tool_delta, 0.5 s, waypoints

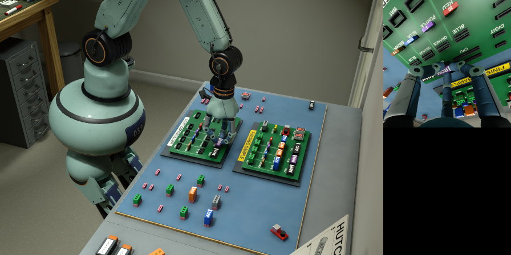R 92 775 1078, -2 100 -5, 99 3 16, 13, tips 0 -14 146, 12 7 145, -13 8 146. Base. Camera 1684, 0 56 83, 100 -1 0

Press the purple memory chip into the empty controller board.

R500500501500500500505t500496500i503502500m497502500 B500500500
